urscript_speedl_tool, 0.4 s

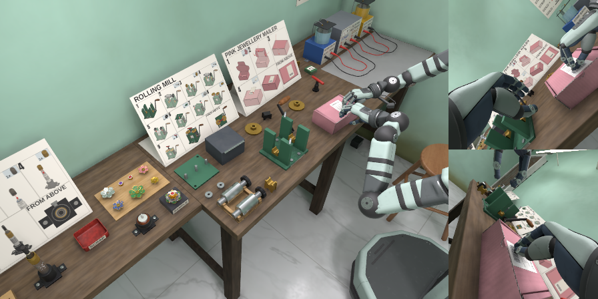R 504 918 1104, -57 82 -11, -80 -58 -16, 0, tips 12 36 104, 17 43 106, 3 41 106, -11 42 102. L 459 847 962, -31 87 39, 55 50 -67, 29, tips 13 -18 105, 18 -60 106, 3 -60 105, -11 -61 102. Base. Camera 996, -2 72 69, 100 2 0

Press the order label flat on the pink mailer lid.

speedl(in_tool([0.013, -0.007, 0.001, 0.00, 0.00, 0.00]), a=5) # right
rq_move(254) # right
set_thumb([0.000, 0.014, -0.007]) # right
set_index([0.001, -0.007, -0.004]) # right
set_middle([0.000, 0.000, 0.000]) # right
set_ring([0.000, 0.000, 0.000]) # right
speedl(in_tool([0.000, 0.000, -0.001, 0.00, 0.00, 0.00]), a=5) # left
rq_move(162) # left
set_thumb([0.000, 0.000, 0.000]) # left
set_index([0.000, 0.000, 0.000]) # left
set_middle([0.000, 0.000, 0.000]) # left
set_ring([0.000, 0.000, 0.000]) # left
set_base([0.000, 0.000, 0.000])
